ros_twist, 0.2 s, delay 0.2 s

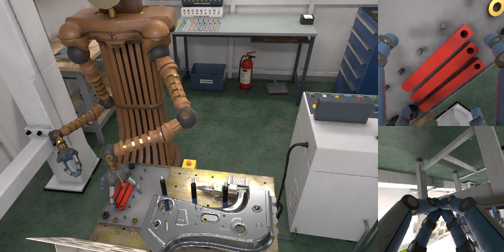R 467 -280 -6, 58 58 -58, -7 74 67, 6, tips 0 -14 178, 11 -2 179, 1 11 178, -11 -1 179. L 609 67 52, 0 0 -100, 100 -8 0, 195, tips 0 110 179, 109 0 179, 0 -110 178, -110 0 178. Base. Camera 1513 615 1233, -78 -12 -62, -12 99 -5

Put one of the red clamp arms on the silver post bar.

right_twist: {linear: {x: 0.000, y: 0.000, z: 0.000}, angular: {x: 0.00, y: 0.00, z: 0.00}}
right_gripper: {position: 0.000}
right_thumb: {thumb_x: 0.000, thumb_y: 0.000, thumb_z: 0.000}
right_index: {index_x: 0.000, index_y: 0.000, index_z: 0.000}
right_middle: {middle_x: 0.000, middle_y: 0.000, middle_z: 0.000}
right_ring: {ring_x: 0.000, ring_y: 0.000, ring_z: 0.000}
left_twist: {linear: {x: -0.003, y: 0.001, z: -0.049}, angular: {x: 0.00, y: 0.00, z: 0.00}}
left_gripper: {position: 0.195}
left_thumb: {thumb_x: 0.000, thumb_y: 0.000, thumb_z: 0.000}
left_index: {index_x: 0.000, index_y: 0.000, index_z: 0.000}
left_middle: {middle_x: 0.000, middle_y: 0.000, middle_z: 0.000}
left_ring: {ring_x: 0.000, ring_y: 0.000, ring_z: 0.000}
cmd_vel: {linear: {x: 0.000, y: 0.000}, angular: {z: 0.00}}
